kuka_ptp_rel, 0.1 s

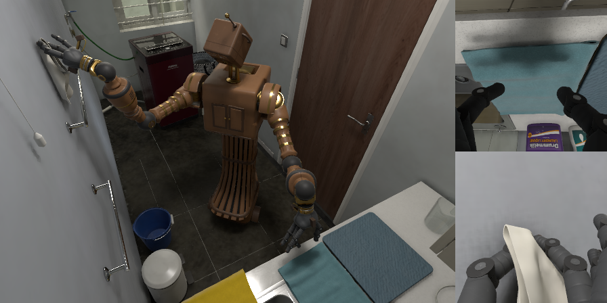R joints 82 20 81 -65 -58 123, 588 -586 1642, 22 -87 45, -91 -35 -23, 0, tips 0 -8 145, 23 78 145, 0 8 149, -23 78 145. L joints 52 27 71 9 -103 -67, 705 522 1021, 32 25 -91, -62 79 0, 62, tips 0 41 145, 23 -101 131, 0 -39 147, -23 -103 129. Torso joints 726. Camera 1314 395 1998, -70 -24 -67, -32 95 -1

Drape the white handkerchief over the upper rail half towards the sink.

L: GRIP(62.3)
